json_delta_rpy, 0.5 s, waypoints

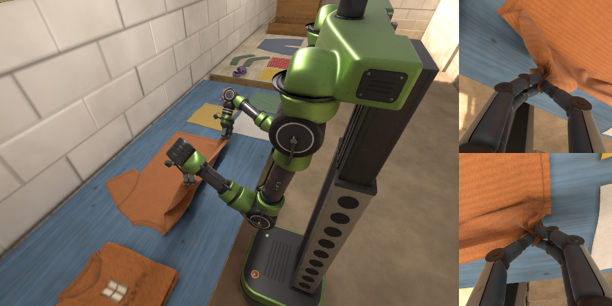R 492 -293 893, 0 0 -100, -8 -100 0, 0, tips 0 -8 145, 12 8 146, -12 5 145. L 457 166 1000, 0 0 -100, 43 -90 0, 0, tips 0 14 144, 12 0 146, -12 -1 145. Base. Camera 54 693 1725, 30 -69 -67, -93 -38 -2

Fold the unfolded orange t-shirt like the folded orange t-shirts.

{"right": {"position": {"x": -4.5, "y": -0.2, "z": -16.0}, "thumb": {"thumb_x": 0.0, "thumb_y": 24.1, "thumb_z": -13.8}, "index": {"index_x": 0.0, "index_y": -17.2, "index_z": -8.4}, "middle": {"middle_x": 0.0, "middle_y": -16.6, "middle_z": -8.1}}, "left": {"position": {"x": -12.9, "y": 1.5, "z": -39.4}, "rotation": {"roll": -0.2, "pitch": 0.2, "yaw": -2.3}, "thumb": {"thumb_x": 0.0, "thumb_y": -21.7, "thumb_z": -10.9}, "index": {"index_x": 0.0, "index_y": 17.3, "index_z": -9.6}, "middle": {"middle_x": 0.0, "middle_y": 14.1, "middle_z": -7.8}}, "base": {"forward": 0.1, "left": 0.0, "turn_left": 0.0}}
